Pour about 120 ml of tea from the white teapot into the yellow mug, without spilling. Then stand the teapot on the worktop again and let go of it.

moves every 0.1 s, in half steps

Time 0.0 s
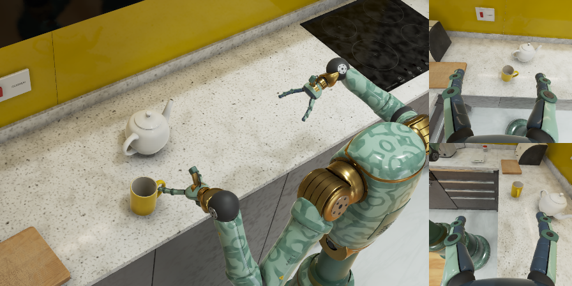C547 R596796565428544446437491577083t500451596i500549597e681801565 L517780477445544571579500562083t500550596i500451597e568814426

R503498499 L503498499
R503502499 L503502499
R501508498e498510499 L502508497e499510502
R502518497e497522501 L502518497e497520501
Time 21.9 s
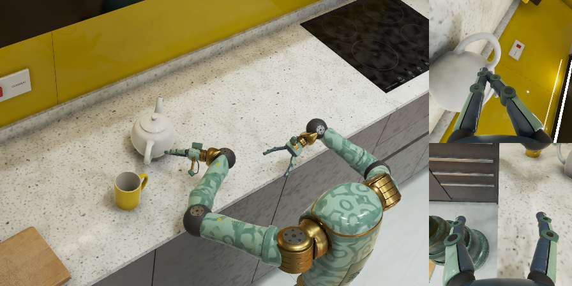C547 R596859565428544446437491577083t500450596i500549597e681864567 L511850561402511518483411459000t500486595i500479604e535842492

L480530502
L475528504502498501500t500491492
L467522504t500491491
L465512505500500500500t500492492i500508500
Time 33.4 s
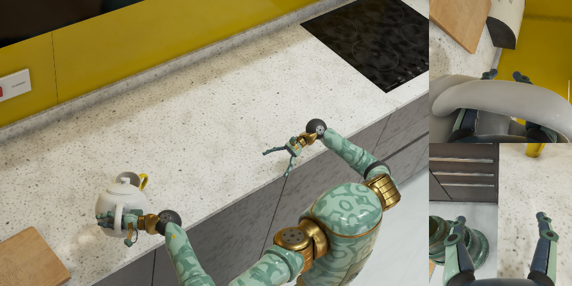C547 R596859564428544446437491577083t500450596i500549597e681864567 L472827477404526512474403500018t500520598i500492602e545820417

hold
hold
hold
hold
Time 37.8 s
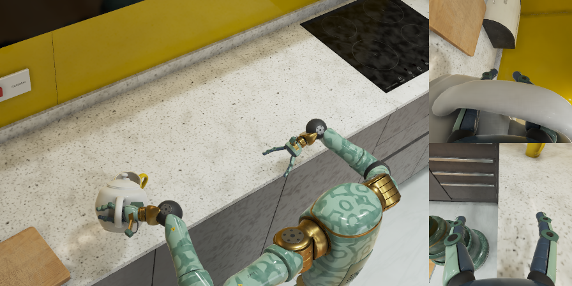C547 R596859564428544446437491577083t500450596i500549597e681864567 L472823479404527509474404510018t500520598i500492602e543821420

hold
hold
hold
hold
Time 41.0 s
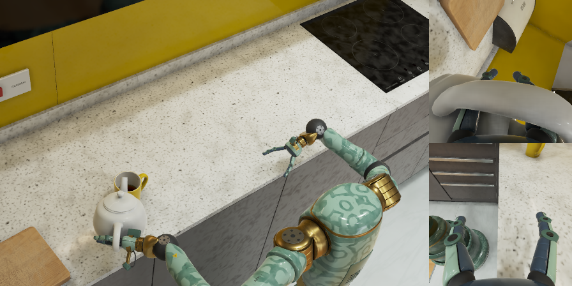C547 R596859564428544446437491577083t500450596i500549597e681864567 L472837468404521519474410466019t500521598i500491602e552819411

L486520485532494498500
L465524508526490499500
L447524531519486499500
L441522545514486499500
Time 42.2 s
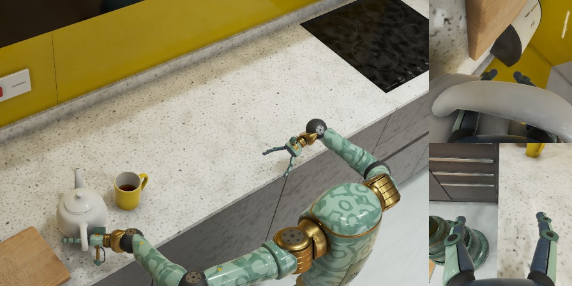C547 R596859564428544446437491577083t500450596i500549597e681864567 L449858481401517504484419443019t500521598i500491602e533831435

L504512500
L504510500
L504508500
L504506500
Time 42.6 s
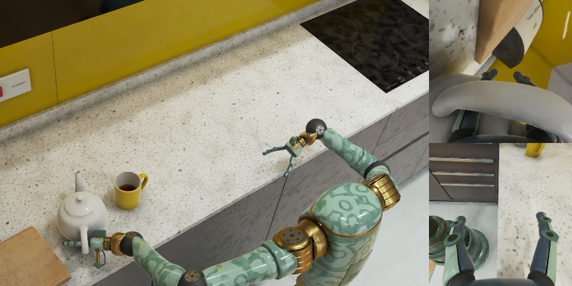C547 R596859564428544446437491577083t500450596i500549597e681864567 L449862481402517504484419443019t500521598i500491602e533832436

L504504500507500500500
L503500499
L502500501
hold
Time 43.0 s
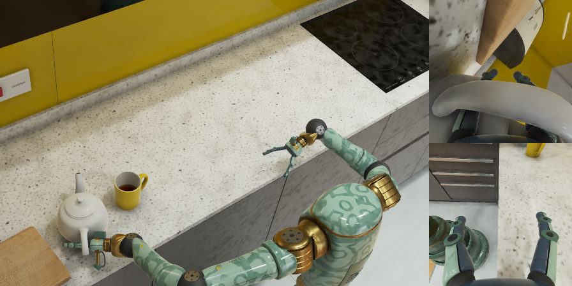C547 R596859564428544446437491577083t500450596i500549597e681864567 L449863481401516504484420442019t500522598i500491602e533832437

hold
L503500499497500501500t500501502i500477501
Lt500481503i500504500
Lt500465497i500504500
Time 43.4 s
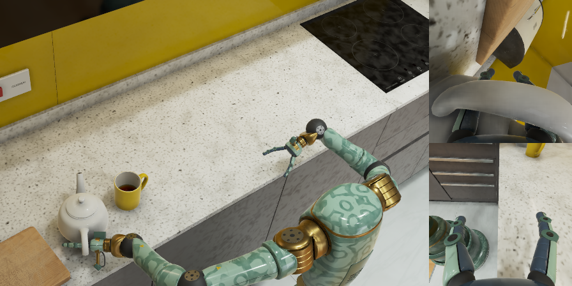C547 R596859564428544446437491577083t500450596i500549597e681864567 L449863481401516504485419443022t500519600i500486603e533833437

L503498502t500454485i500507500
L504496500498498499500t500464483i500504500
L507494500496496502500t500480488i500506499
L510490499491492504500t500485490i500513498
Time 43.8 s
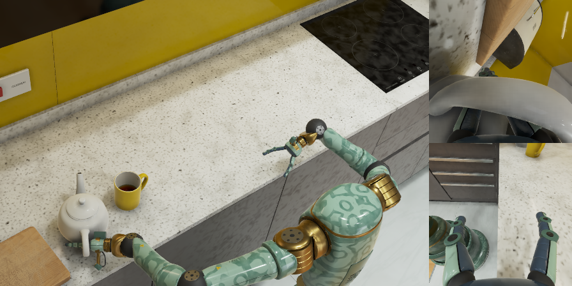C547 R596859564428544446437491577083t500450596i500549597e681864567 L449863481401515503486419444000t500486595i500480604e533833437

L514488496488488505500t500490492i500519497
L518486497485484505500i500521497
L521484496483484506500t500491492i500522496
L528482496486490504500t500488490i500514498
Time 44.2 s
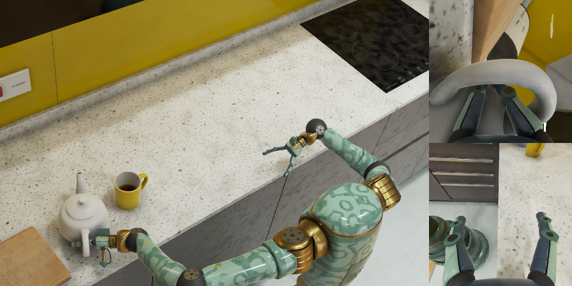C547 R596859565428544446437491577083t500450596i500549597e681864567 L452860480401511491494412452000t500488596i500482604e532833438

L535482495t500487488i500507499
L543482497497498501500i500505500
L551482500t500489489i500505500
L561484503t500492491
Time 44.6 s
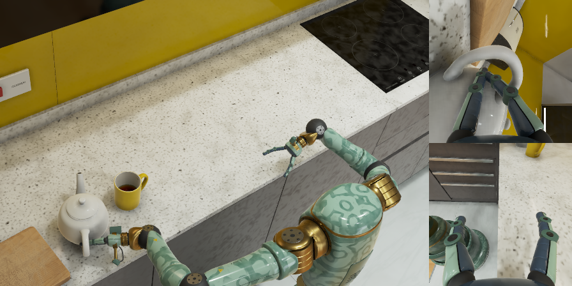C547 R596859564428544446437491577083t500450596i500549597e681864567 L461857479401510488496411455000t500485593i500478604e534831433

L566482506i500506500
L570470504t500492491
L567454500t500492493i500511499
L553436492t500492493
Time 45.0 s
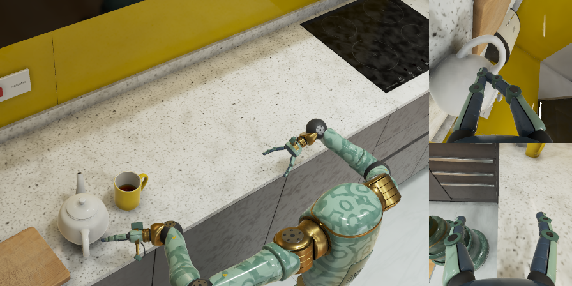C547 R596859564428544446437491577083t500450596i500549597e681864567 L476851480401511488496411455000t500486592i500479604e537828428

L539424486t500491492
L528430484t500492492
L521444487
L515460490t500490490
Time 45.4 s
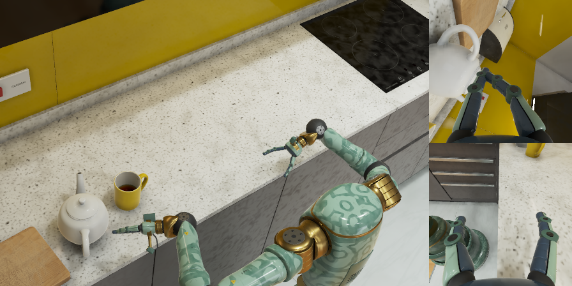C547 R596859564428544446437491577083t500450596i500549597e681864567 L482836477401511488496411455000t500486592i500480604e541824422

L510476494t500493492
L506488497t500492491i500508500
L503494499t500492492
Lt500493493i500508500
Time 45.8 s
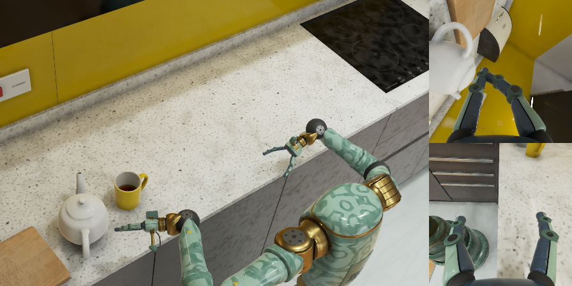C547 R596859565428544446437491577083t500450596i500549597e681864567 L483833477401510488496411455000t500486591i500479604e542824421

hold
hold
hold
hold
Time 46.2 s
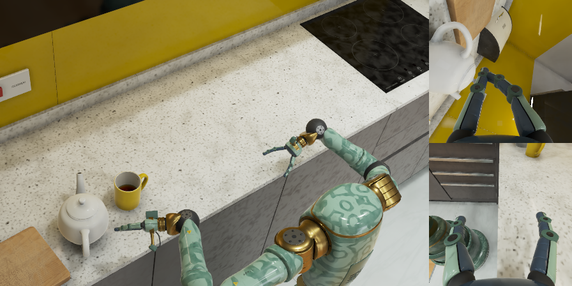C547 R596859565428544446437491577083t500450596i500549597e681864567 L483833477401510488496411455000t500487592i500480604e542824421

L501500498
Lt500493493i500507499
hold
Lt500493494i500507499
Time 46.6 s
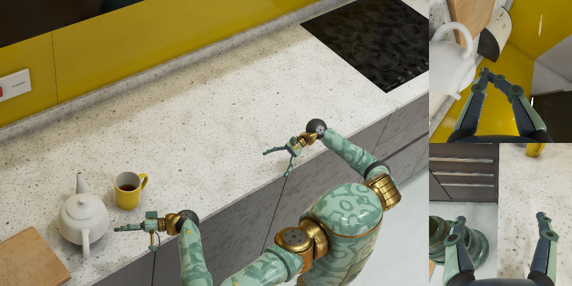C547 R596859565428544446437491577083t500450596i500549597e681864567 L483834477401510488496411455000t500488592i500480604e542824421

Lt500492493i500504499
Lt500495495i500501499
Lt500510505i500490500
Lt500533511i500476496
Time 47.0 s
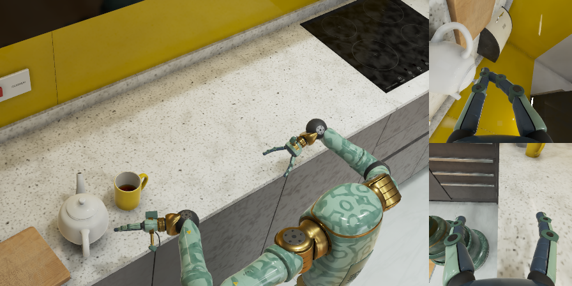C547 R596859565428544446437491577083t500450596i500549597e681864567 L483834477401510488496411455000t500490594i500480604e542824421

Lt500554506i500467492
Lt500555496i500471491
Li500483493
Lt500516494i500493497
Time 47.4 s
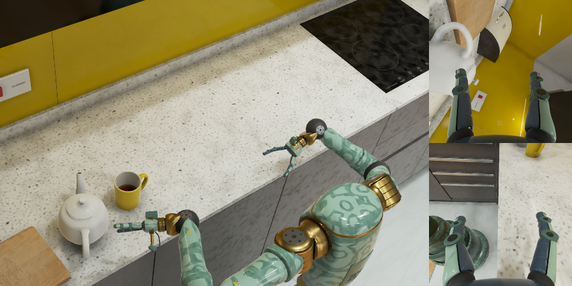C547 R596859565428544446437491577083t500450596i500549597e681864567 L483833477401510488496411455083t500548598i500450598e542824421

Lt500504498i500498499
hold
Lt500499501
Lt500499501i500501500
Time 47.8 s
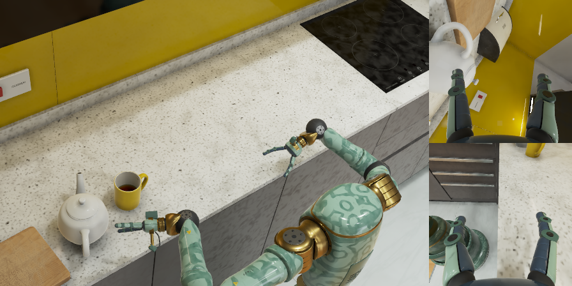C547 R596859565428544446437491577083t500450596i500549597e681864567 L483833477401510488496411455083t500552596i500448597e542824421

hold
hold
Lt500499500
hold
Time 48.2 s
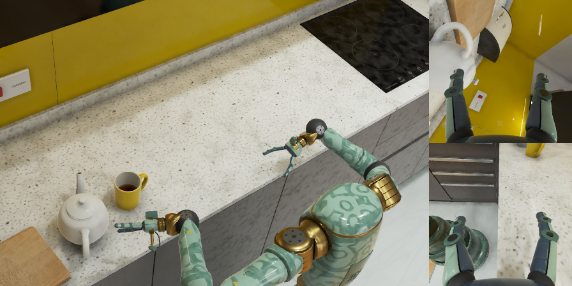C547 R596859565428544446437491577083t500450596i500549597e681864567 L483833477401510488496411455083t500551596i500450597e542824421

Lt500499500
Lt500499500i500501500
hold
hold
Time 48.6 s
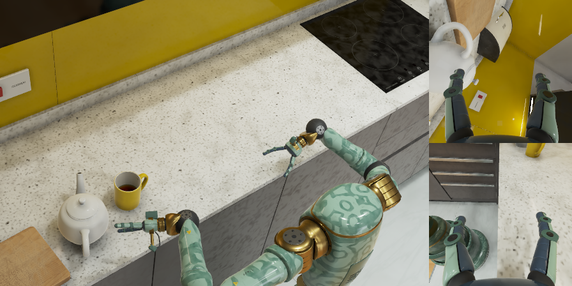C547 R596859565428544446437491577083t500450596i500549597e681864567 L483833477401510488496411455083t500550597i500451597e542824421

hold
